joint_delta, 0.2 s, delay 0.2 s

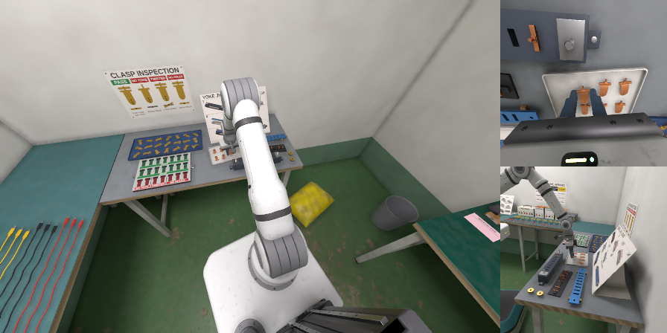R joints 8 51 93 2 24 -5, 684 -87 38, 20 -2 -98, 9 100 0, 24. Torso joints 540. Camera -7 116 766, 57 -28 -77, -44 -90 0

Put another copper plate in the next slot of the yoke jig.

R504443462481669628498
